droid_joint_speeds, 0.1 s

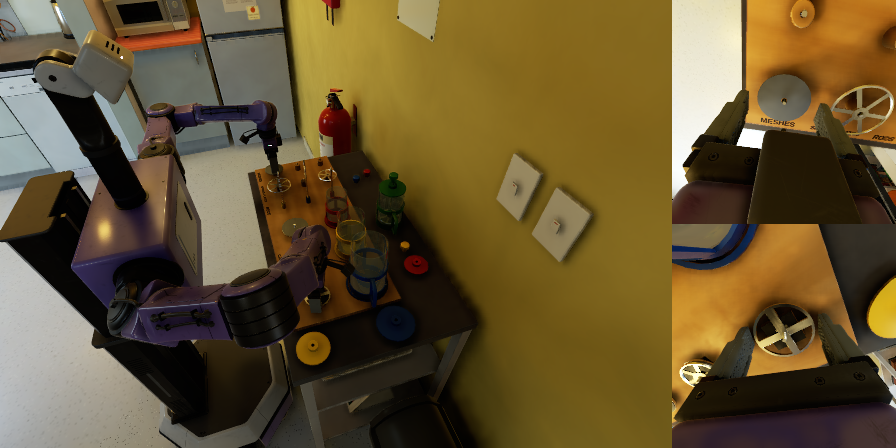R joints 127 34 44 122 89 67 71, 406 -134 16, -1 -1 -100, -33 -94 1, 81. L joints 92 98 87 113 -56 -108 50, 388 479 52, 0 0 -100, 1 -100 0, 85. Torso joints 668. Base. Camera 322 -675 818, 18 69 -70, 96 -29 -3

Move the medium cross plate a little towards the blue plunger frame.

[0.00, 0.00, 0.00, 0.00, 0.00, 0.00, 0.00, 0.09, -0.04, -0.02, -0.11, -0.01, -0.14, 0.19, -0.08, 0.10, 0.000, 0.000, 0.000, 0.00]
